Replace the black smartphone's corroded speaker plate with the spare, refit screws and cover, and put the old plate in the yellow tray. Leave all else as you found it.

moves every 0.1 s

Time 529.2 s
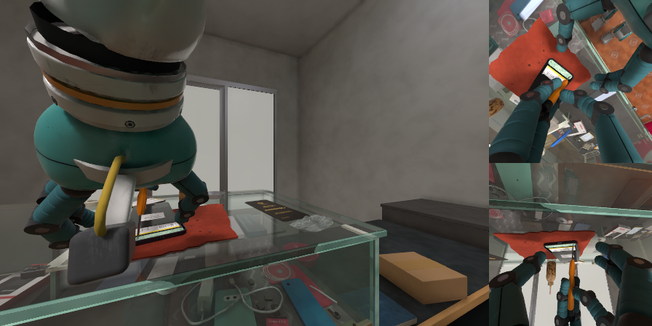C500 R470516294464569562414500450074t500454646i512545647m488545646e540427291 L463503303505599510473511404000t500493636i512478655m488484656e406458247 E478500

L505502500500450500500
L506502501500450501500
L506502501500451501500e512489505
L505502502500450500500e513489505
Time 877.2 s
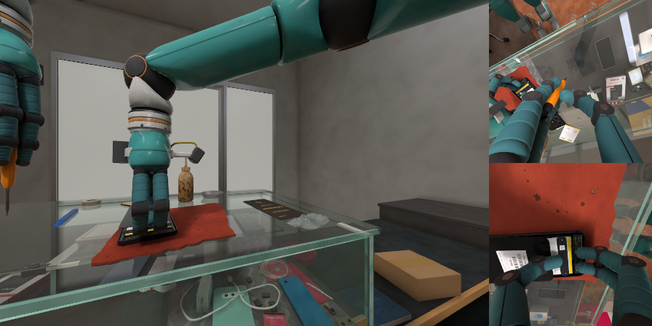C500 R464525309503600496554495416018t500480631i512516631m488516631e535448301 L422494301507600498401507512000t500492636i512477656m488486655e396446232 E478500

R503504497t500499502
Rt500500502
R502504498
Rt500500501
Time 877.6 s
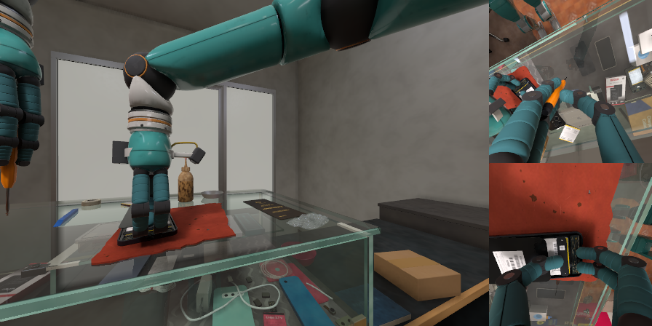C500 R464525308503600496554495416017t500482630i512516631m488516631e535448301 L422494301507600498401507512000t500492636i512477656m488486655e396446232 E478500

Rt500500501
R501503500
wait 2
Rt500500501
R502503499
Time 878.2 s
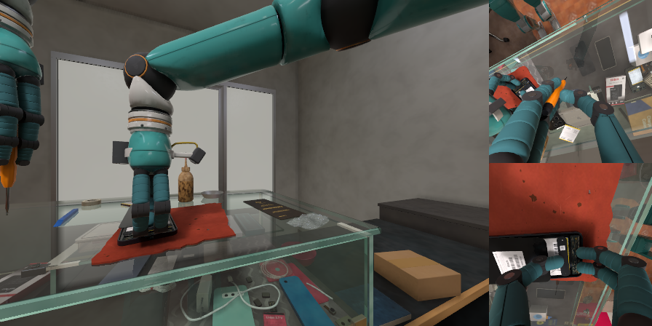C500 R464525308503600495554495416016t500482630i512516631m488516631e536448301 L422493301507600498401507512000t500493636i512477656m488486655e396445232 E478500

R502503498
R502503498
Rt500500501
R502503498
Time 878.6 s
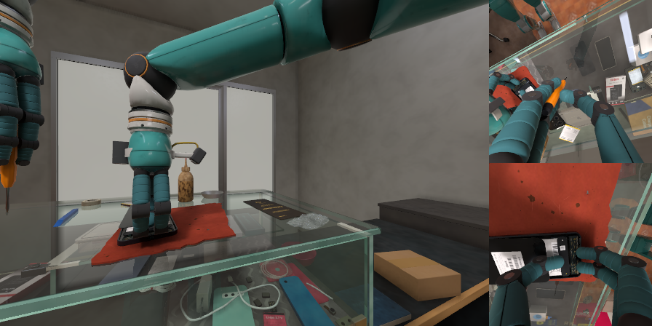C500 R464525308503600495554495416016t500482630i512516631m488516631e536448301 L422493301507600498401507512000t500492636i512477656m488486655e396445232 E478500

hold
Rt500501501
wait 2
Rt500500501
hold
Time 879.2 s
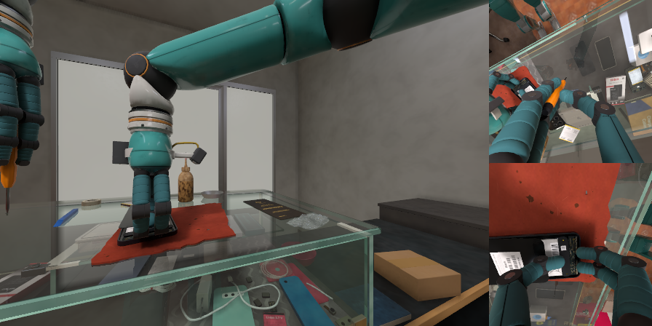C500 R465525307503600495554495416015t500483629i512516631m488516631e536448301 L422494301507600498401507512000t500492636i512477656m488486655e396445232 E478500

hold
R501501499
R501500499t500499501
R500498500
hold
